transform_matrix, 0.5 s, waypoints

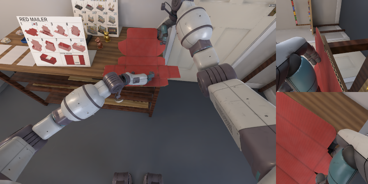R 903 -128 893, -47 13 -87, 87 23 -44, 30, tips 25 23 133, 24 93 135, 9 54 92. L 708 -10 793, 85 -13 -51, 10 99 -8, 97, tips 12 2 152, 24 -115 154, 6 -116 154. Base. Camera 213 2 1345, 54 2 -84, 3 -100 0
right matrix: -0.146 0.869 -0.473 0.903 0.963 0.234 0.133 -0.128 0.226 -0.437 -0.871 0.893; gripper: 0.030; thumb: 0.025 0.023 0.133; index: 0.024 0.093 0.135; middle: 0.009 0.054 0.092
left matrix: -0.518 0.104 0.849 0.708 -0.016 0.991 -0.131 -0.010 -0.855 -0.082 -0.511 0.793; gripper: 0.097; thumb: 0.012 0.002 0.152; index: 0.024 -0.115 0.154; middle: 0.006 -0.116 0.154
base: 0.000 0.000 0.000

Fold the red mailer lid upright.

right matrix: -0.570 0.681 -0.460 0.866 0.761 0.648 0.016 -0.129 0.309 -0.341 -0.888 0.925; gripper: 0.027; thumb: 0.024 0.023 0.134; index: 0.025 0.088 0.134; middle: 0.008 0.054 0.094
left matrix: -0.533 0.104 0.840 0.710 -0.001 0.992 -0.124 -0.010 -0.846 -0.067 -0.529 0.780; gripper: 0.095; thumb: 0.021 -0.001 0.154; index: 0.030 -0.116 0.154
